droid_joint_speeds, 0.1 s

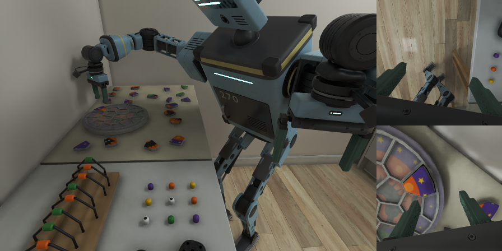R joints -8 106 33 90 102 -81 -2, 472 -552 71, 0 0 -100, 17 -99 0, 68. L joints 122 73 -60 121 -73 115 -90, 392 363 201, 0 0 -100, 61 -79 0, 110. Torso joints 324. Base. Camera 773 445 439, -58 -66 -48, -76 65 1

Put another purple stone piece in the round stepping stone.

[0.36, -0.46, -0.13, -0.30, -0.33, -0.31, 0.52, 0.39, 0.00, 0.00, 0.00, -0.01, 0.00, 0.00, -0.01, 0.00, 0.000, 0.000, 0.000, 0.00]
